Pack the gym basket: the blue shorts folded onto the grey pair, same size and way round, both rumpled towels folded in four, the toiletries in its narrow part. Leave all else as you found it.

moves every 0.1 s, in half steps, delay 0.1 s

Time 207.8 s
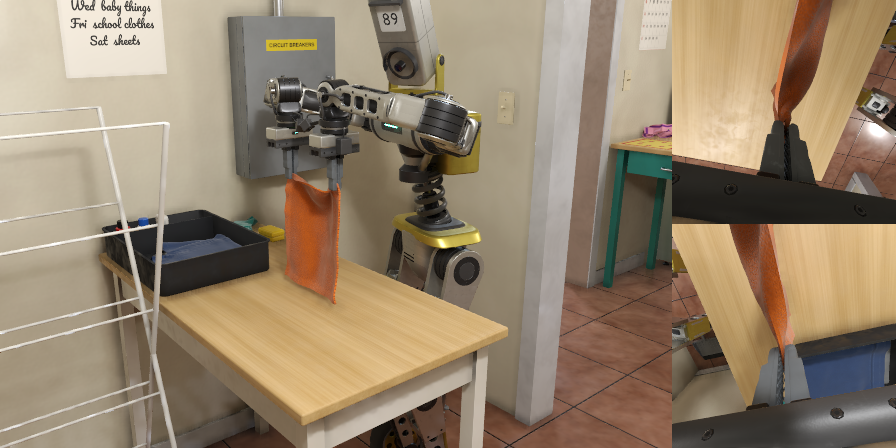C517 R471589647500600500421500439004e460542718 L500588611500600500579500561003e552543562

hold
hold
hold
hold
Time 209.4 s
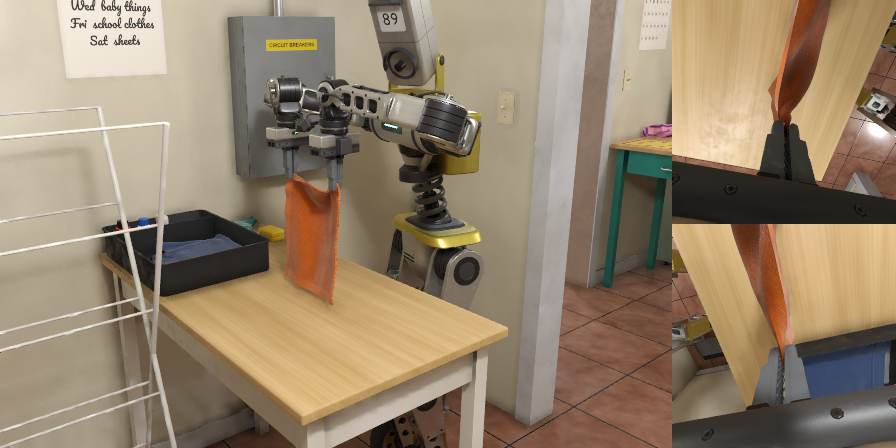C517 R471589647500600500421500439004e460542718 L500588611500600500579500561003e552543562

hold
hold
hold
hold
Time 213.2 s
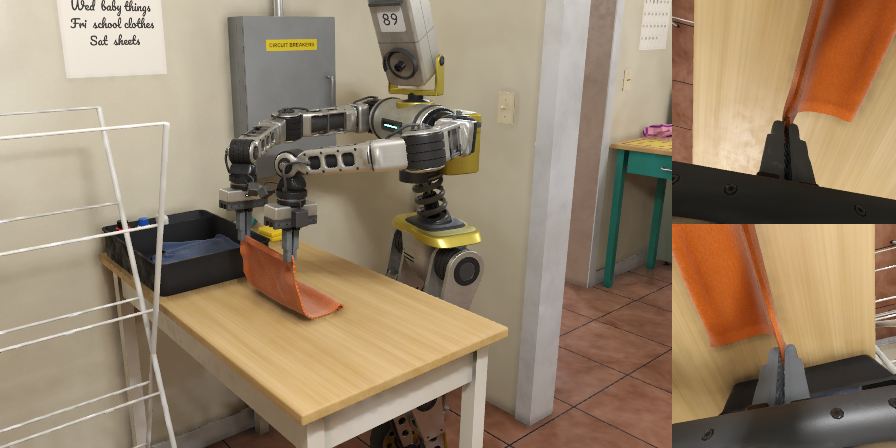C517 R443624627495600495421493440004e465562699 L474624586494600497579507561003e545557563

R520514529494500513500 L524516514489498508500
R520514527494502513500 L526518514489500508500
R520514527494502513500 L526518514489500508500
R520518527494500513500 L526520512488498510500
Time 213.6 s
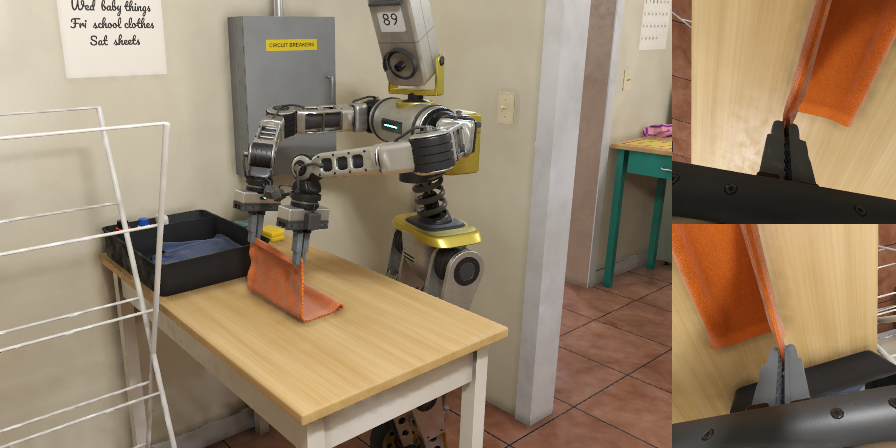C517 R448627632486598490422483440004e460561709 L479627590486599490578517560003e548558562

R520522525492500513500 L526524512488498510500
R523524524492502513500 L524526514488498510500
R527524520492500513500 L522524518490500513500
R526524518490500513500 L524522518492500513500
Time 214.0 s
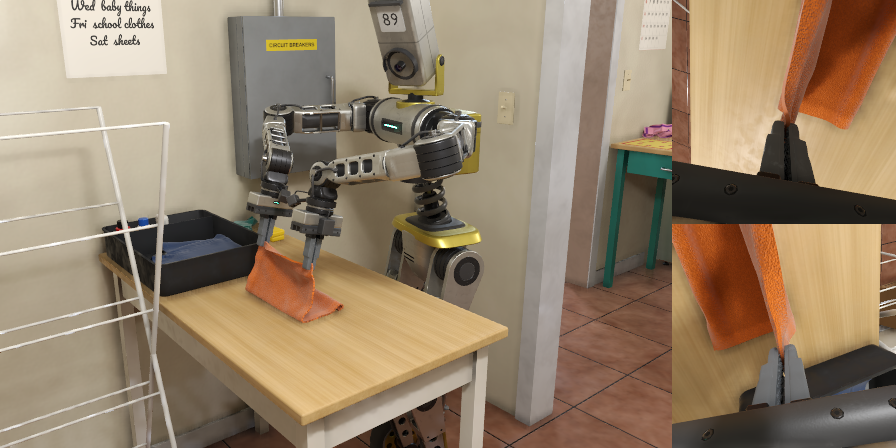C517 R453631637477596484424472442004e458561716 L484631594479596482576528559003e551561561

R526524518490500513500 L524522518492500513500
R524524518492500511500 L522526516492500511500
R522526516492498511500e498508510 L518526515492500511500
R520528515492498511500 L518528515492500511500
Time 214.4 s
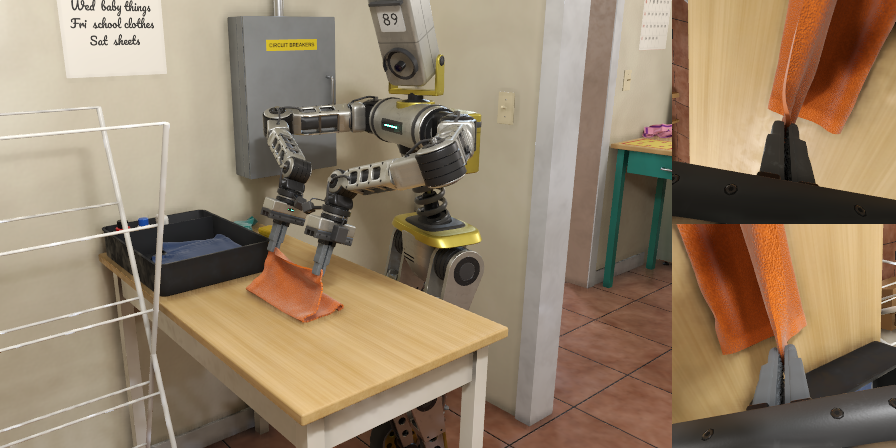C517 R459637641468592477427461444004e457564720 L489637598470592476573538557003e552564560

R518528515493500509500 L520528515493502509500
R518528515493500509500 L520528515493502509500
R518528513492500511500 L518528513492500511500e489518506
R518532513492500511500 L518532513492500511500e487522508
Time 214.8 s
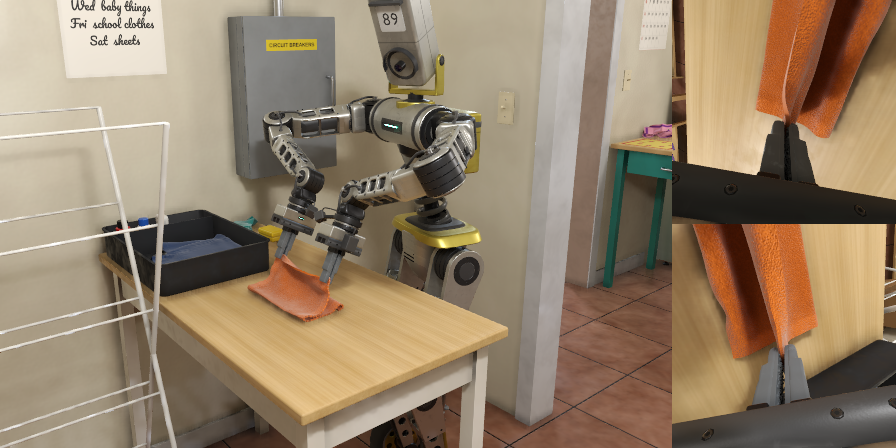C517 R462642644463589473430454446004e457567721 L493642600464589472571546554003e552569561

R516536513493500509500 L518534513493500509500
R516536513493500509500 L516536513493500509500
R514534512495500509500 L515532510493500509500
R509520507497500506500 L509520507
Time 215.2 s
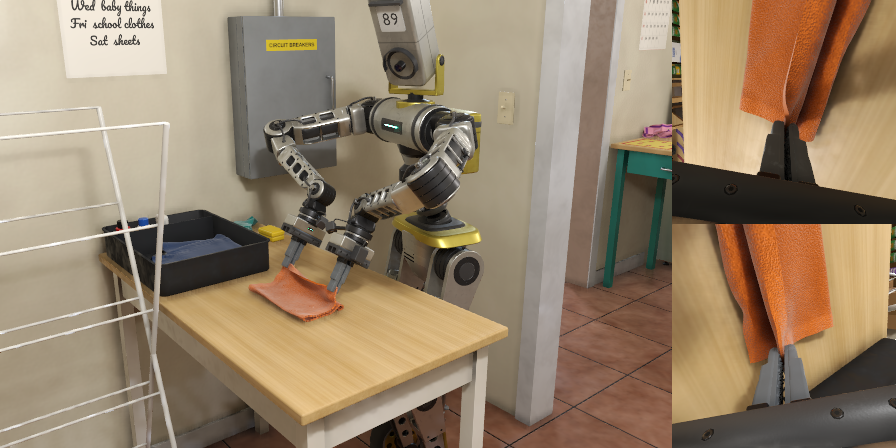C517 R466649647457584468433446449004e458574722 L497649603458584467567554551003e549575563

R504506503 L504506503
hold
hold
hold
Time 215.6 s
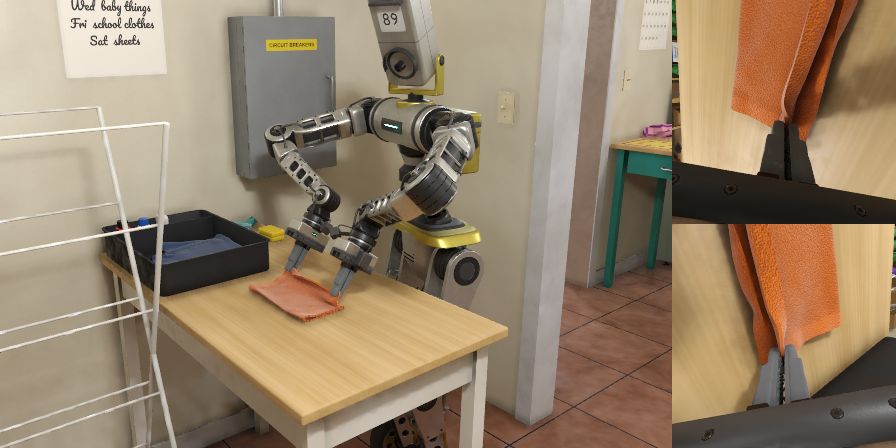C517 R468653648454582466435443450004e458577722 L499653605455582464565557550003e548578564

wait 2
R496478497503500494500 L498480498505500495500
R492458497508500487500 L499458496510500487500
R492450497511500483500 L500448498512500486500
R490450496513500484500e494448497 L500450498512500486500
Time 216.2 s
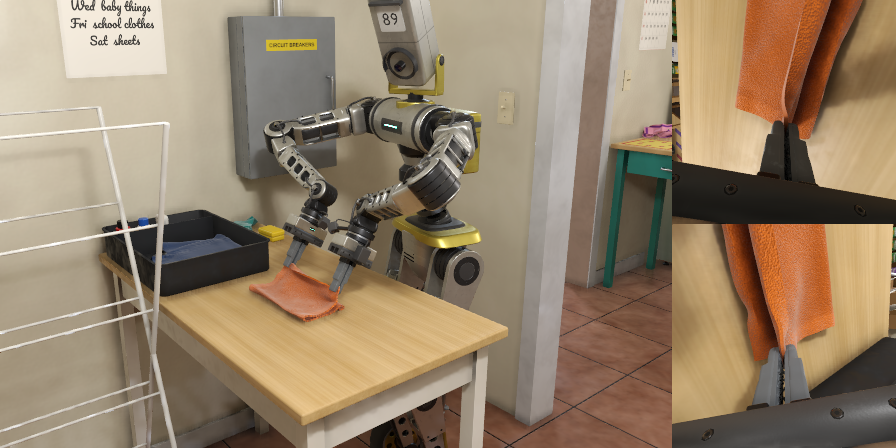C517 R467649648457584467434446449004e458573723 L498650604458584467567554551003e550574562

R491448495513500484500 L498450498512500486500
R495446495511500483500 L498448498513500484500
R496438499511500483500 L502440500513500484500
R500430502513500484500 L502430502513500482500
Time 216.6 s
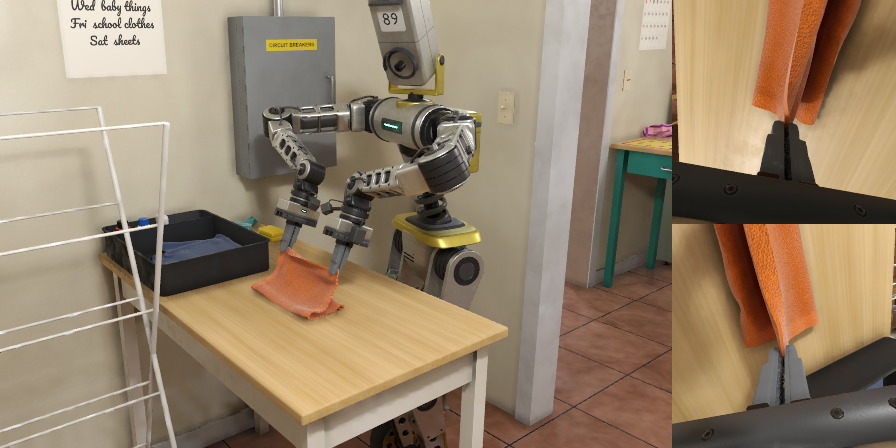C517 R465637647469592476427461444004e457562723 L498637604469592476573539556003e554565560

R504426503515500482500 L504426501513500482500
R506426503515500482500e503478496 L504426501513500482500e508456499
R506424503513500482500e505460497 L504426503513500482500
R503426505513500482500e507448495 L505424505513500482500
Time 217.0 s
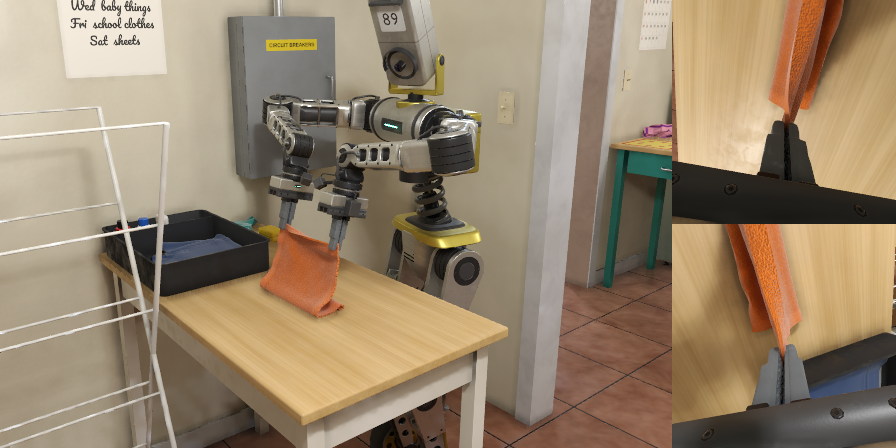C517 R466623647479597484424474441004e457555724 L499623604479597484577526559003e557556559

R509428507510500485500e507460495 L511426508510500485500
R515432510510500489500e506468499 L515432510508500487500
R514430512508500489500 L516432513508500489500
R514430512508500489500 L514432512508500489500
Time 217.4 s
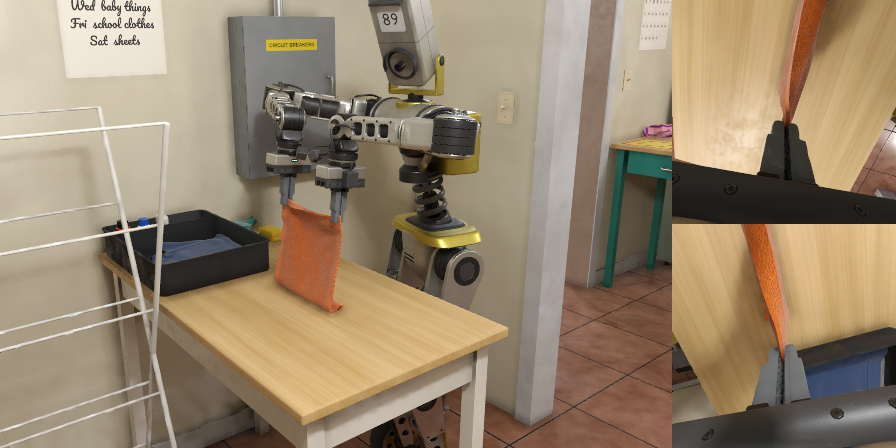C517 R468605649491599493421489439004e458545723 L501605606491599494579511560003e558549560

R514432512508500489500 L515432510508500489500
R515436510507500491500 L515436510508500489500
R509460507 L509460507
R504488503502500498500
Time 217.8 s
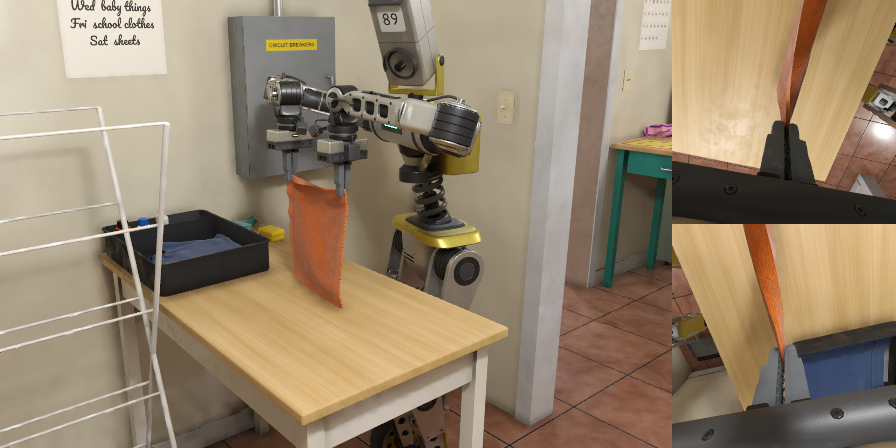C517 R471590651499600498421498439004e460539723 L504590608499600499579501561003e558544561

R500500500502500498500
L500502498
hold
hold
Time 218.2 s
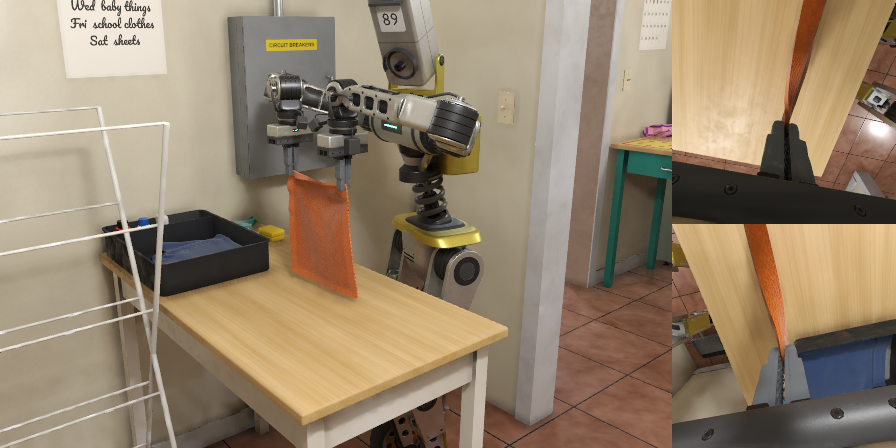C517 R471588652500600500421499439004e460539723 L504588608499600500579501561003e558544561

hold
hold
hold
L500500500500500498500
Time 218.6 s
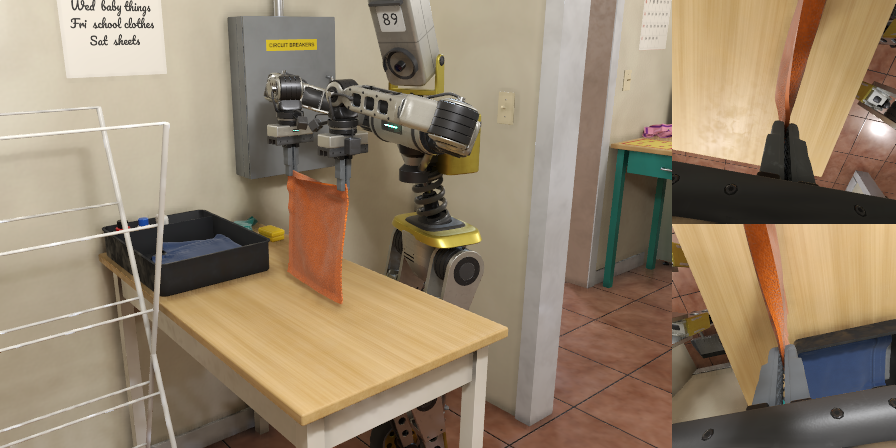C517 R471588652499600499421499439004e460539723 L504588608499600500579501561003e558544561

hold
hold
hold
hold
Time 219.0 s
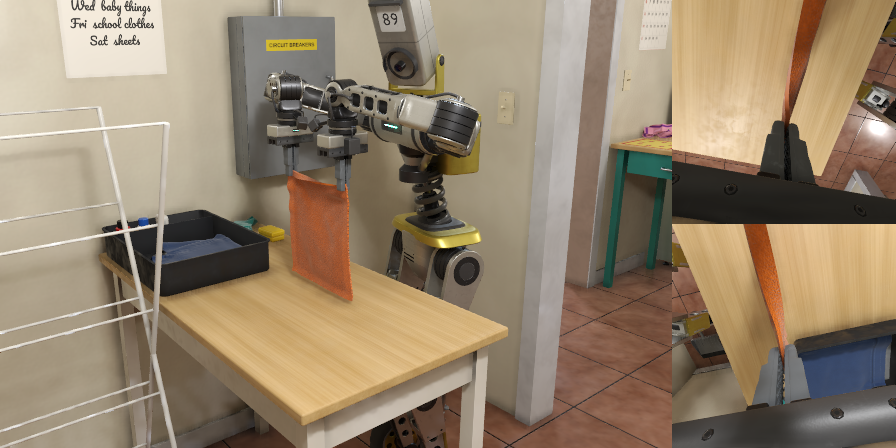C517 R471588652499600499421499439004e460539723 L504588608500600500580500561003e557544561

hold
hold
hold
hold
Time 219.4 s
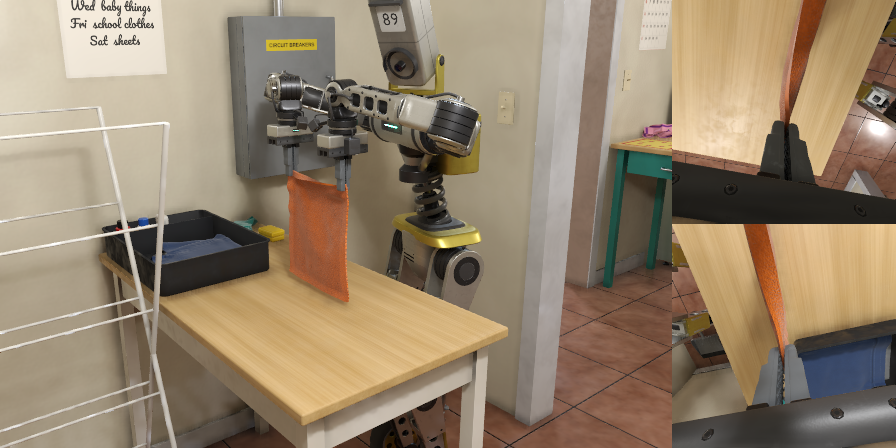C517 R471588652499600499421499439004e460539723 L504588608500600500579500561003e557544561

hold
hold
hold
hold
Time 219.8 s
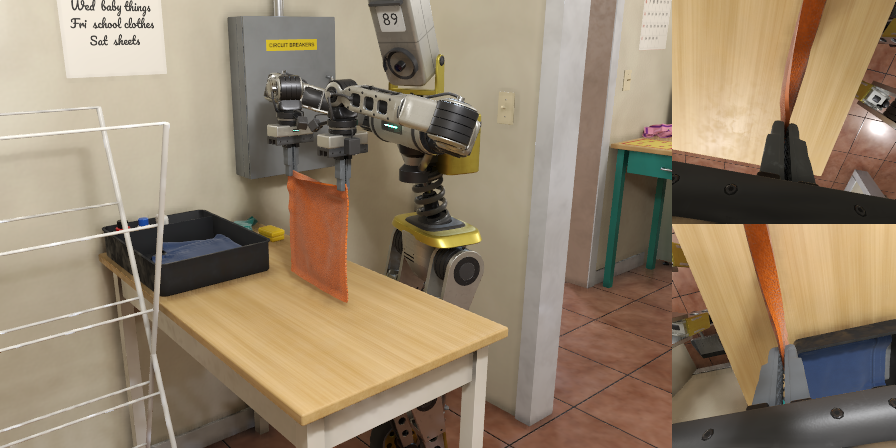C517 R471588652499600499421499439004e460539723 L504588608500600500579500561003e557544561

hold
hold
hold
hold
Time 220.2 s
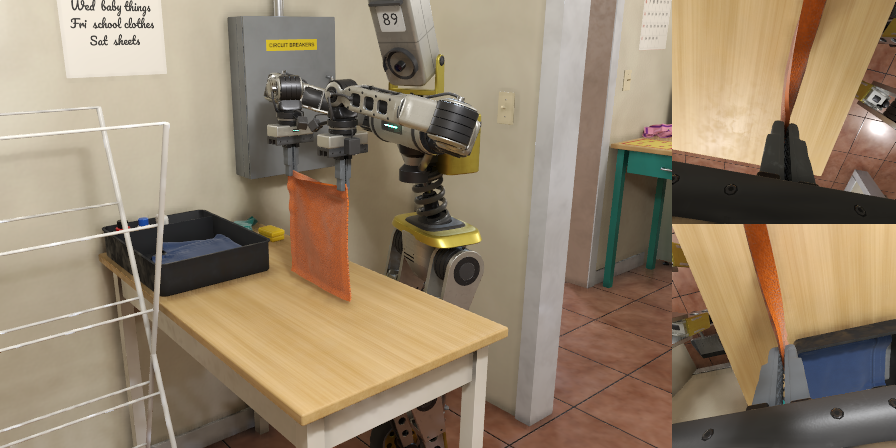C517 R471588652499600499421499439004e460539723 L504588608500600500579500561003e557544561

hold
hold
hold
hold
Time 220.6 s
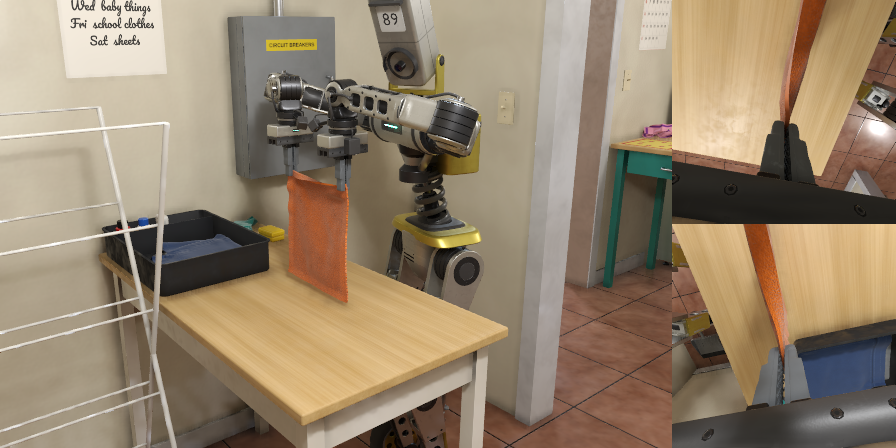C517 R471588652499600499421499439004e460539723 L504588608500600500579500561003e557544561

hold
hold
hold
hold
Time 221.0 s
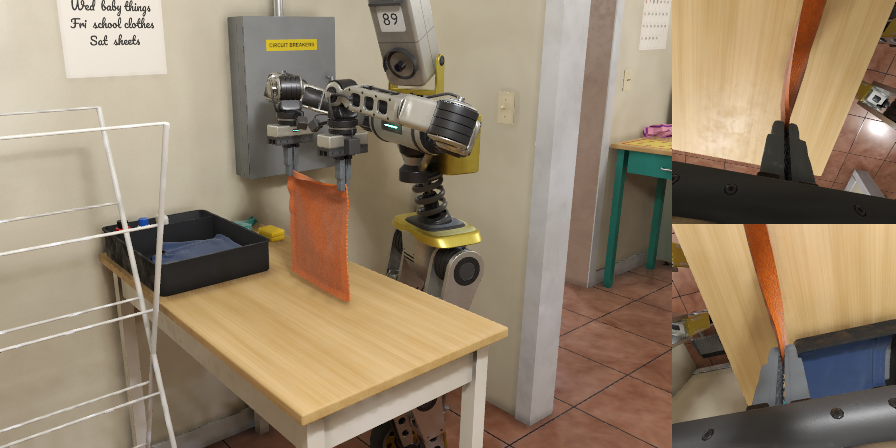C517 R471588652499600499421499439004e460539723 L504588608500600500579500561003e557544561

R498502500 L498502500
R487518492502502498500 L489512492
R474532482 L478522482500498500500
R466532474 L468524473
R460524472 L462520470
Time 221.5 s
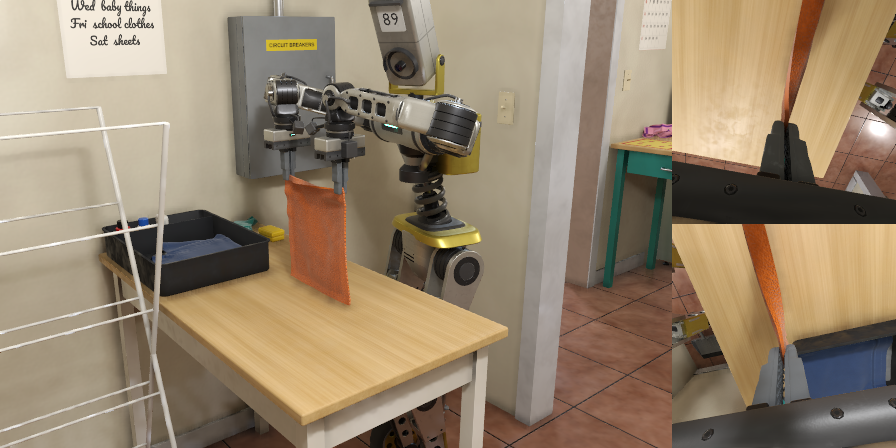C517 R470590650500600500421500439004e460541721 L503590607500600500579500561003e557545561

R460518470e504508474 L460518470
R460516472 L460518470
R466518474 L464518472
R471520477498500502500 L471518477500500502500
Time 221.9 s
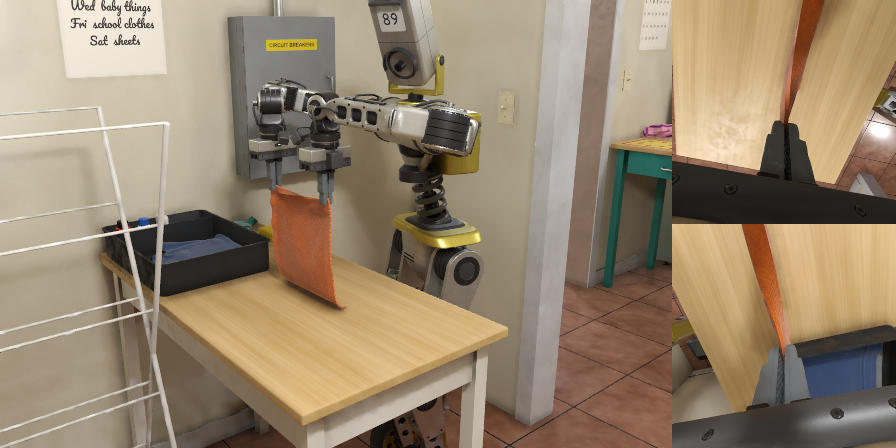C517 R461596644500600500421501439004e460544715 L494594601500600500579500561003e554547561

R473520480 L473518480497500504500e491500503
R472518482498500502500 L475520480
R472520482499500504500 L473520480498500502500
R473522480499500504500 L473520480498500502500
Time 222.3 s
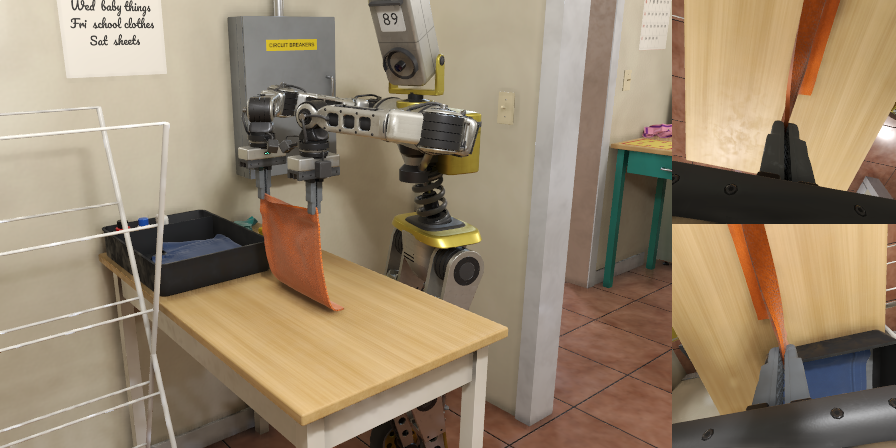C517 R454600638499600499421499439004e461547711 L487599595498600499579502561003e551548562

R475524480497500504500 L475524480497500504500
R474528482 L476530482497500504500
R476532482497500504500 L476532482497500504500
R476534482497500504500 L477532480497500504500
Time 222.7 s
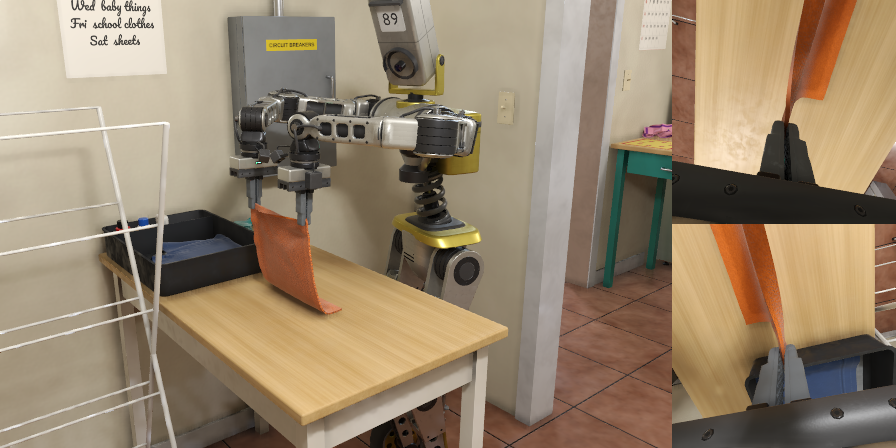C517 R448606634497600498421496439004e462550706 L481604591496600497579505561003e549551562

R476534482497500504500 L477532480497500504500
R476532484497500504500 L476532482497500504500
R478536484497500504500 L478538484497500504500
R480540487497500506500e506514489 L480542485495500503500
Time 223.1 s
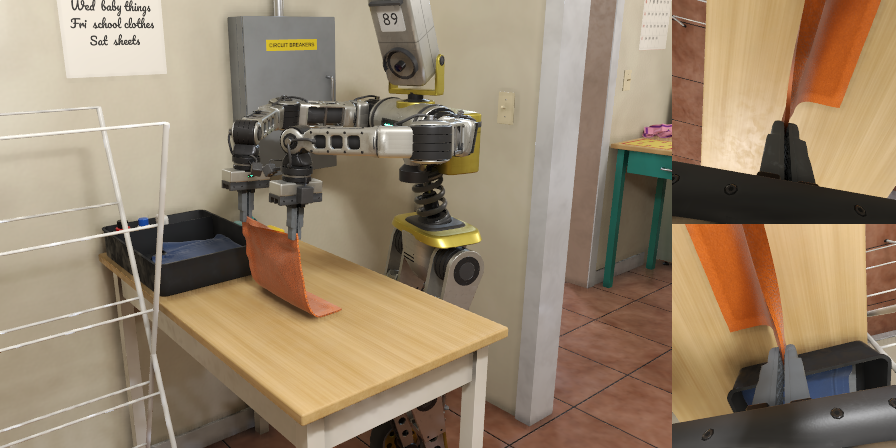C517 R443613630494600496421493439004e463555703 L476612587494600496579508561003e547554562

R482542487 L484542485495500503500
R484540487497500504500 L484538487497500504500
R489526492 L489524492
L496508497500500502500
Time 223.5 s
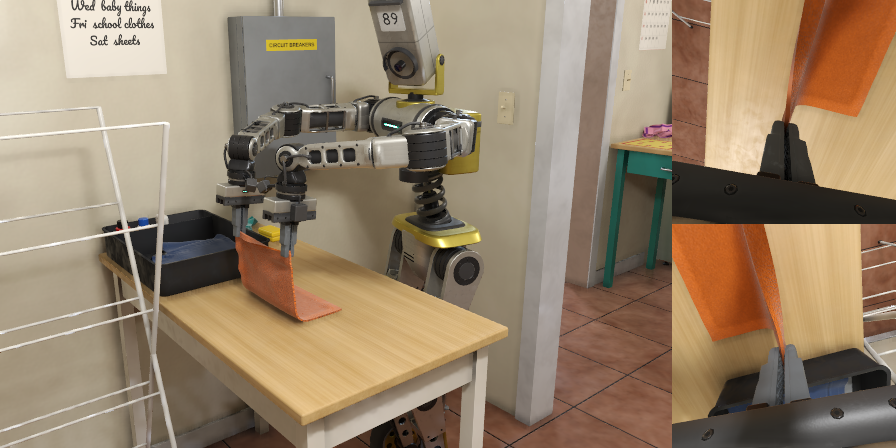C517 R439622627492599494421489440004e465559699 L472621583491599493579511561003e544557563

hold
hold
hold
hold
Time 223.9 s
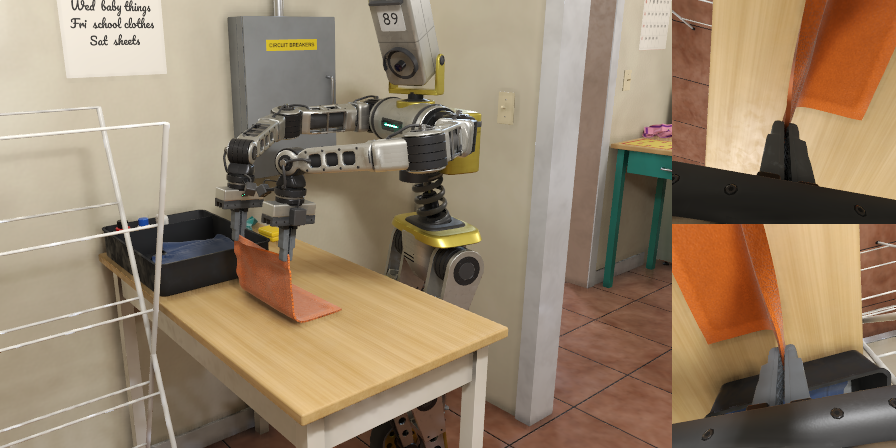C517 R439623627491599493421489440004e465560699 L472622583490599493579512561003e545558563

hold
hold
hold
hold
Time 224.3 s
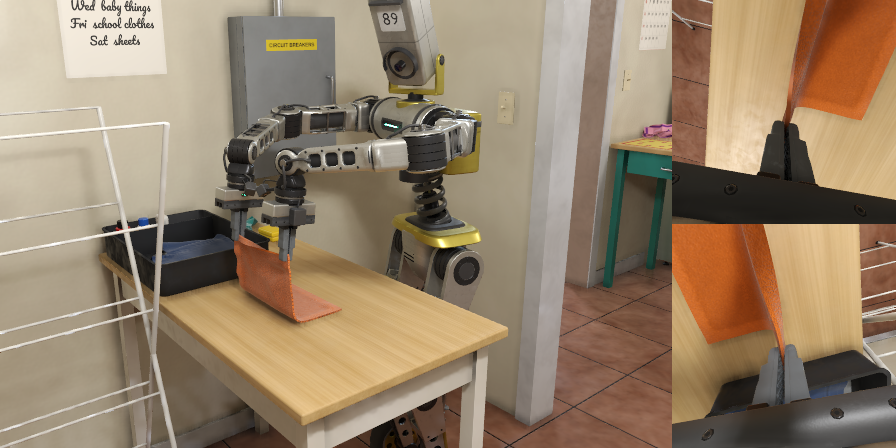C517 R439623627491599493421489440004e465560699 L472622583490599493579512561003e545558563

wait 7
R513506510495500505500 L516510513495500503500e515494494
R527514522492500511500 L533518523491500509500
R534514530490500513500 L540520528490500511500
R534514528490500511500 L540520528492500511500
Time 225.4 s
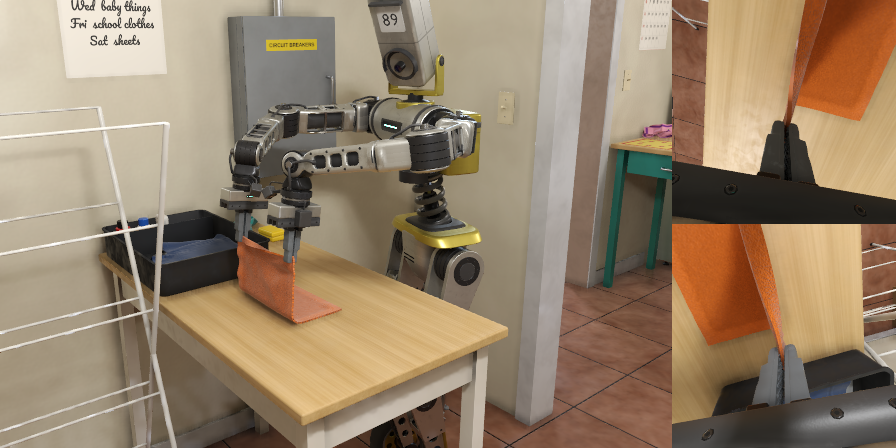C517 R441625629487599490422484440004e462560704 L475624586487599490578517560003e547557562

R529516523493500509500 L535520524493500509500
R523516520495500509500e492494527 L529518521493498509500
R522516518492500511500e492494523 L525518520493498509500
R524516518492500511500e494494525 L526516518493500509500
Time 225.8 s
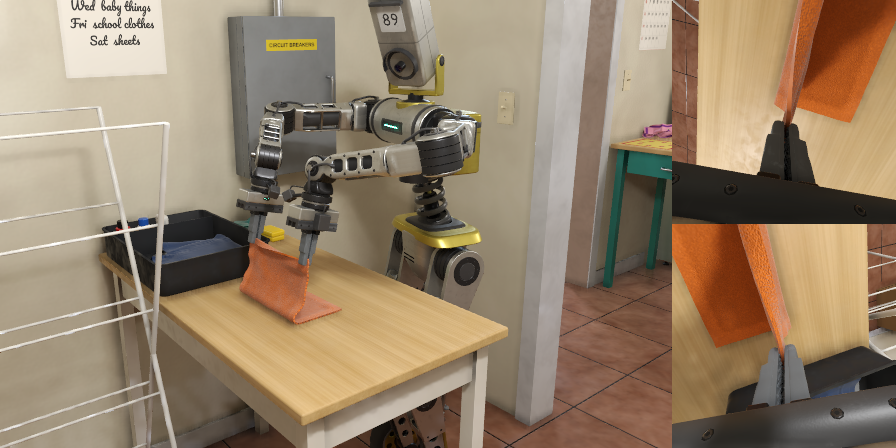C517 R447627633480597484423475441004e459559713 L482627591480597485577525559003e552559560

R523518520493500509500 L526516518492500511500
R522518518493500509500 L526518518490500511500
R524522518492500511500 L528524518490500511500
R527534522492502513500 L529534521490500511500
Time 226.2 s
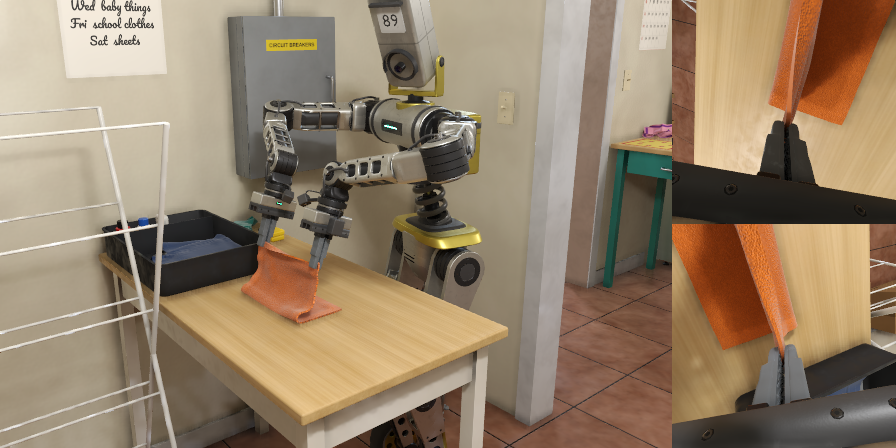C517 R452631637473594479426466443004e457558718 L487631595473594479574534558003e554562560

R529536523492502515500 L531538521490500513500
R529538523492500513500 L529538521490500513500
R523540520492500511500 L526538518490500511500e487524506
R518540517493500509500 L520540515493500509500
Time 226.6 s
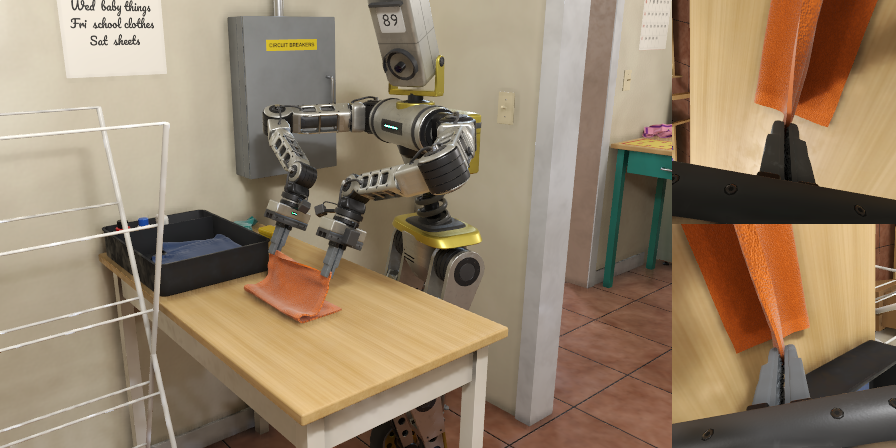C517 R459639643463589472430454446004e457563721 L494639600464589472570546554003e554568560

R518542515493500509500 L518542513493500509500
R518542513493500509500 L518542513493500509500
R513538510495500507500 L515538510495500507500
R507534507497500506500 L509534505495500503500
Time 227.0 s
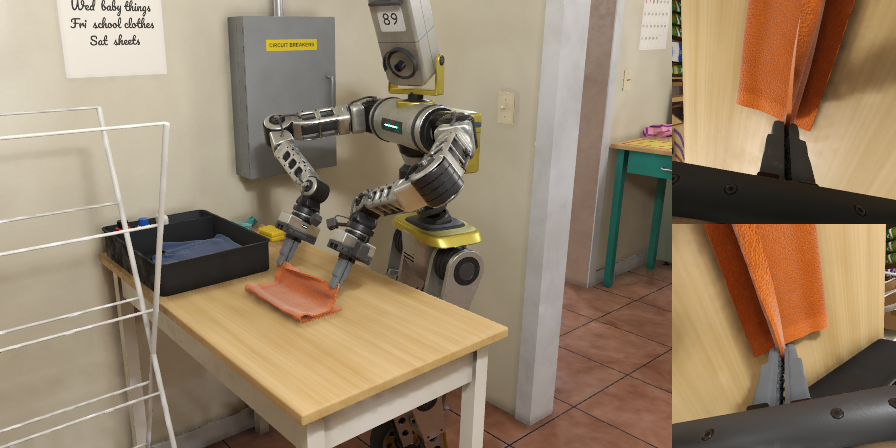C517 R463648646458584467433446449004e457570722 L499648604458584467567554552003e551574562

R505532505497500506500 L506532503495500503500
R505528505 L506530503497500504500
R504518503 L506518503
R502506500500500502500
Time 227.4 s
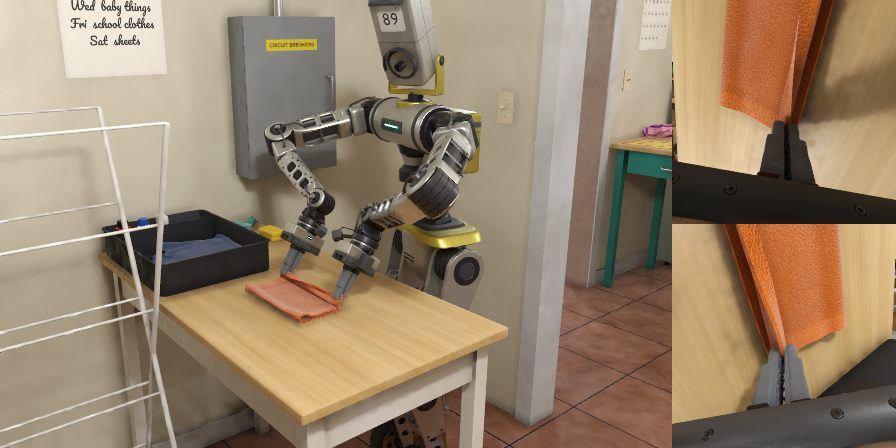C517 R465655647455582465435443450004e458576722 L500655605455582465565557550003e550580564

hold
R500500502
R498498500 L498498498
R489486494500500498500 L489486490500500498500
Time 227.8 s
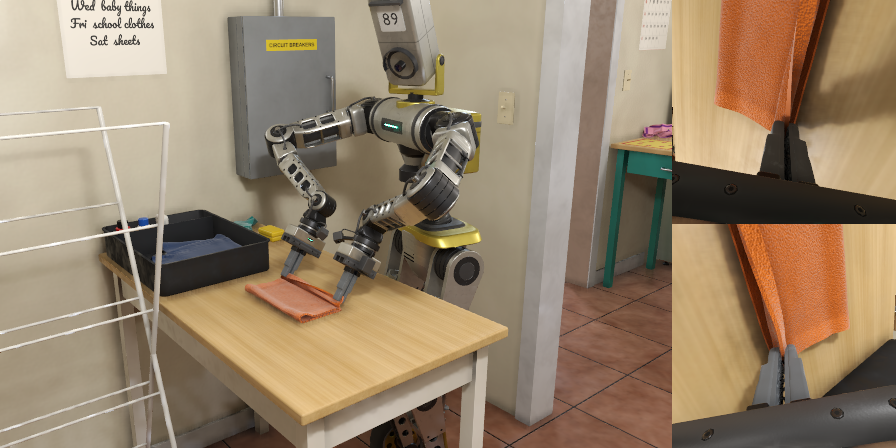C517 R465656647454582465435443450004e459577722 L500656605455582465565557550003e550580564

R480472487503500496500 L480474485503500496500
R476466484503500496500e495464493 L476468482503500496500
R478466484503500496500 L478468482503500496500
R478466484505500495500 L477466480503500496500
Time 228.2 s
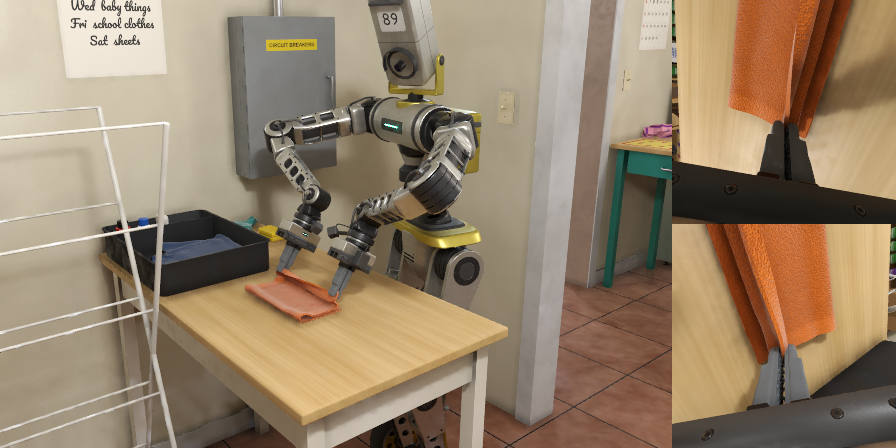C517 R462651645456583466434445449004e458572721 L497651603457584466566555551003e551576562

R478466484 L477466480503500496500e503468494
R476468484503502496500 L476468482503500496500
R476468484503502494500 L478468482503500494500
R476470484505500495500 L477470480505500495500
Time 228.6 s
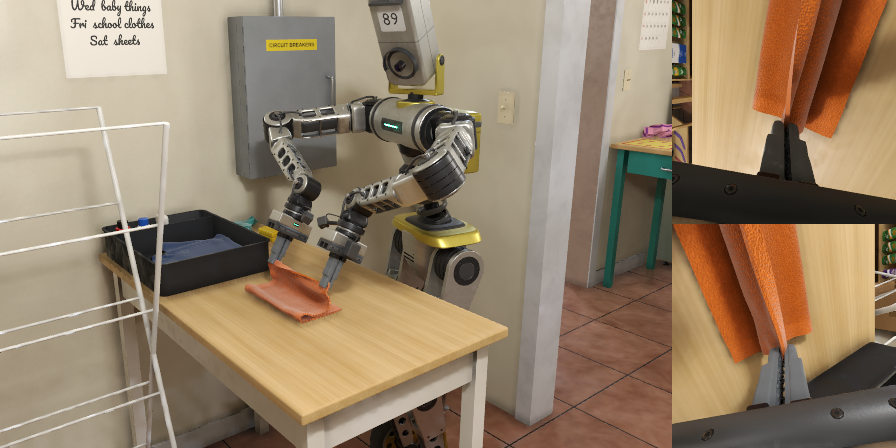C517 R458645642459585468432448448004e457566720 L493645599459585468568552552003e552569561

R474472482505500493500 L475472480505500493500
R473472480505500493500 L475474480505498493500
R471472479505500493500 L475474480503498492500
R472474482507500493500 L475474480503500492500
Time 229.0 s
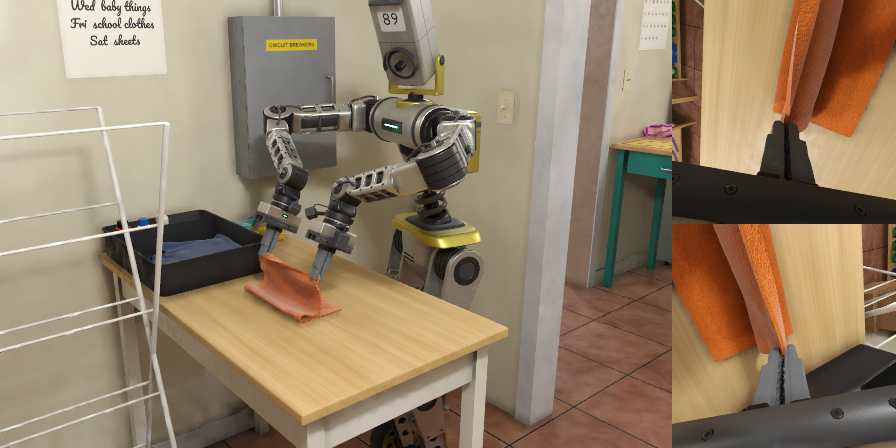C517 R452638637464589472429454446004e457562718 L486638595463589472570546554003e553565560

R472474482507500493500 L475474480505500493500
R472474482505500493500 L475474480505500493500
R474476482505500493500 L477474480505500493500
R485484490 L486484488
